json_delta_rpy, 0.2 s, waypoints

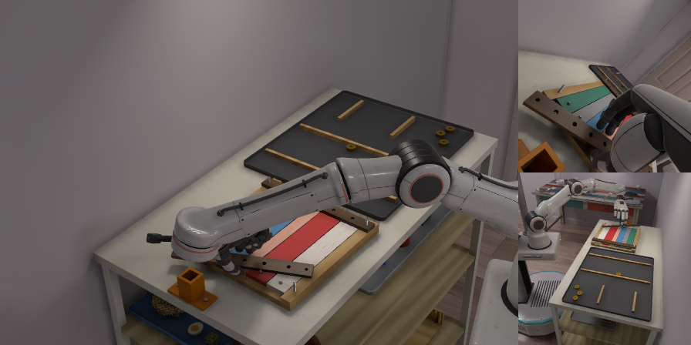R 681 172 50, -6 -27 -96, 6 -96 27, 38, tips 21 37 176, 34 96 178, 9 96 178, -14 57 94, -30 56 85. Base. Camera 121 1349 1132, 33 -77 -55, -93 -37 -4

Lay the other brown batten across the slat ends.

{"arm": {"position": {"x": -0.9, "y": -0.1, "z": -1.1}, "rotation": {"roll": -0.1, "pitch": -1.7, "yaw": 1.3}, "thumb": {"thumb_x": 0.2, "thumb_y": 0.2, "thumb_z": 0.0}, "index": {"index_x": 0.4, "index_y": 0.5, "index_z": -0.2}, "middle": {"middle_x": 0.0, "middle_y": -0.6, "middle_z": -0.2}, "little": {"little_x": 0.2, "little_y": 0.1, "little_z": 0.1}}}
